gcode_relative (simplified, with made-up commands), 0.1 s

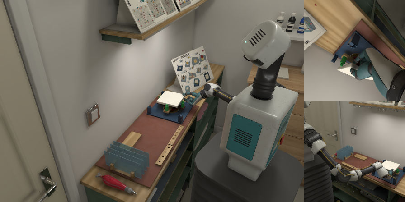R 587 -467 109, 96 29 4, 2 7 -100, 3, tips 15 35 123, 16 61 124, 7 45 62, -10 43 56, -22 41 51. Base. Camera -187 728 970, 56 -63 -54, -75 -66 -1

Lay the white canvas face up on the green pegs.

G91 G1 X-0.2 Y-0.2 Z-2.1 A0.0 B0.0 C0.0 S0.0
